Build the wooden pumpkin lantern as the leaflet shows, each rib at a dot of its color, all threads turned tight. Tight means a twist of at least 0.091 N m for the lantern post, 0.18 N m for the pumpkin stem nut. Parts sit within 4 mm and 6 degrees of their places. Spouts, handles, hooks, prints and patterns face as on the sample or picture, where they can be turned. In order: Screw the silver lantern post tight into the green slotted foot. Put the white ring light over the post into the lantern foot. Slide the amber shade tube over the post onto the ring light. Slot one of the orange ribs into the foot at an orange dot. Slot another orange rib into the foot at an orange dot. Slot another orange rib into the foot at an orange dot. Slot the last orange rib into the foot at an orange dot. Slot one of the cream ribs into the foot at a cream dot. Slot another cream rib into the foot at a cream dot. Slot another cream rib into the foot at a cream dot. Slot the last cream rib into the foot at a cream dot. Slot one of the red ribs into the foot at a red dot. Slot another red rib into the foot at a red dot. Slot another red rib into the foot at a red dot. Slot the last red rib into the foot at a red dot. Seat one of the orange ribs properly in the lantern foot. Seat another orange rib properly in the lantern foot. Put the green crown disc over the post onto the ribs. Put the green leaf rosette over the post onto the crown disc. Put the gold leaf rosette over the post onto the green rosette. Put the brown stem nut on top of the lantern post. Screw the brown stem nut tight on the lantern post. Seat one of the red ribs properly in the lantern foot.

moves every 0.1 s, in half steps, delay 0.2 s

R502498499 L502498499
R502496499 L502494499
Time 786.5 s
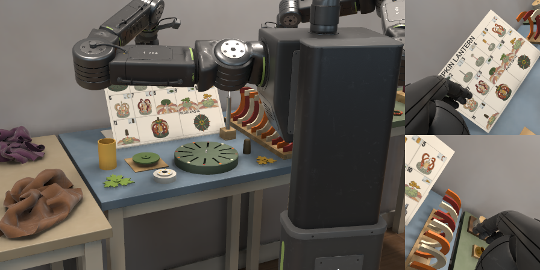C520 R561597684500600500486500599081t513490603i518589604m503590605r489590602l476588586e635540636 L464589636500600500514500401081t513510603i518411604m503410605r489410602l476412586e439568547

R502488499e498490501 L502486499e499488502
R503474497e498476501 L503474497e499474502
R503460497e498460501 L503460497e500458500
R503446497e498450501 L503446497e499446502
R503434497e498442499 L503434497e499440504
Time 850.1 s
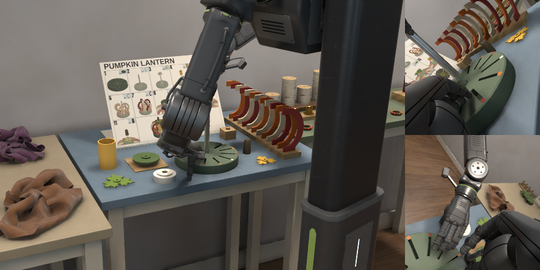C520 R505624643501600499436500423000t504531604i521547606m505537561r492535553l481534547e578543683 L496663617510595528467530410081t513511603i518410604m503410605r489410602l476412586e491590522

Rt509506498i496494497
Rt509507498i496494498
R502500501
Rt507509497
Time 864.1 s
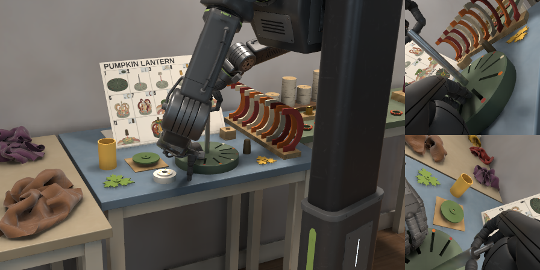C520 R505629644500600500401500513004t512528589i516551590m505538553r491536547l482535543e593565675 L496663617510595528467530410081t513511603i518410604m504410605r489410602l476412586e491590522

R502506499500510500500
R502506499500514500500
R502506499500516500500
R502506499500516500500
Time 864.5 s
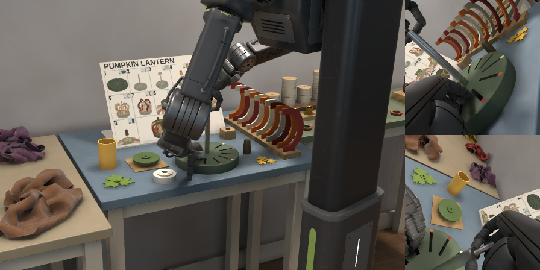C520 R505629644500600500402500518004t512528589i515551590m505538553r491536547l482535543e593566675 L496663617510595528467530410081t513511603i518410604m503411605r489410602l476412586e491590522

R503508497501514498500
R503508497501512498500 Lm500517502
R503506497500510500500
R502506499500510500500
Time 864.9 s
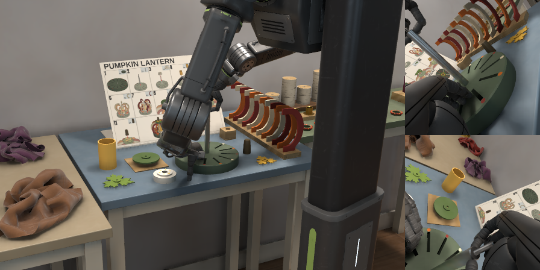C520 R505629644500600500403500525004t512528589i516551590m505538553r491536547l482535543e593568673 L496663617510595528467530410081t513511603i518410604m503410605r489410602l476412586e491590522

R502506499500510500500t511521488i505479486
hold
hold
hold
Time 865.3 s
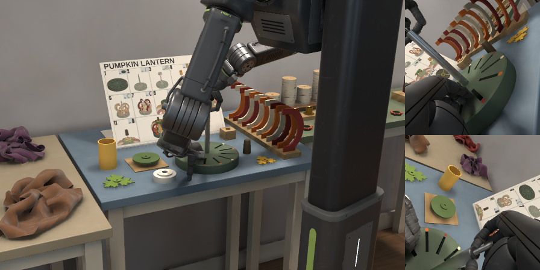C520 R506629644500600500405500530004t512528589i515551591m505538553r491536547l482535543e593569673 L496663617510595528467530410081t513511603i518410604m503411605r489410602l476412586e491590522

hold
hold
Lm500516502
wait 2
R502508494500490500500
R502508494500480500500
R502508494500470500500 Lm500515502
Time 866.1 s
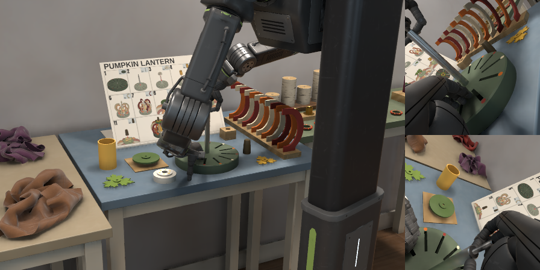C520 R506629644500600500405500531004t514528589i515551591m505538553r491536547l482535543e593569672 L496663617510595528467530410081t513511603i518410604m503411605r489410602l476412586e491590522

R502508494501468498500t507516492i504484490
R502506494501476498500t502506498i501494497
Rt499499500i500500501
Rt498498500i500501500
